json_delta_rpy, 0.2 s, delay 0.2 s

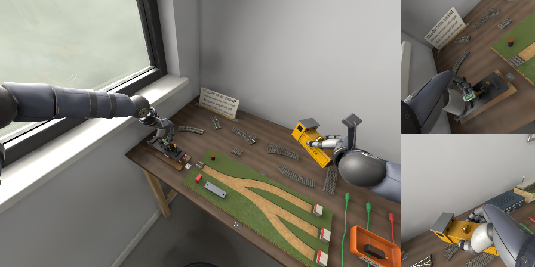R 502 -398 193, 74 20 -64, 26 -96 0, 41, tips 15 14 124, 21 70 125, 4 70 125, -12 71 122, -28 74 109. L 598 152 78, -19 13 -97, -79 57 22, 14, tips 14 -31 124, 23 -60 125, 8 -61 125, -10 -43 56, -22 -42 51. Base. Camera 130 0 611, 70 0 -72, 0 -100 0

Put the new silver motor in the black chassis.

{"right": {"grip": 0.27}, "left": {"position": {"x": -0.8, "y": 1.8, "z": -0.7}, "rotation": {"roll": -2.3, "pitch": -3.9, "yaw": 0.1}, "grip": 0.00, "thumb": {"thumb_x": 1.3, "thumb_y": 0.1, "thumb_z": -0.7}}}
